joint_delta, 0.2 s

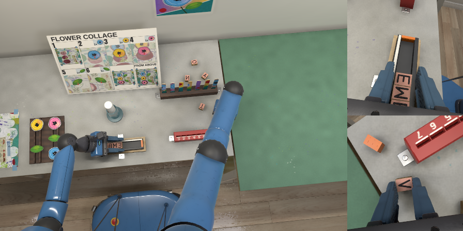R joints 27 39 29 -2 -88 -6, 487 -438 28, -32 12 -94, 36 93 0, 26. L joints -8 1 79 51 -77 87, 424 -4 51, 0 -77 -64, -100 0 0, 36. Torso joints 845. Base. Camera 198 -206 1383, 24 -2 -97, -9 -100 0

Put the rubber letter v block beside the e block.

R500499502500499500488 L499500501499500500499 B500500500
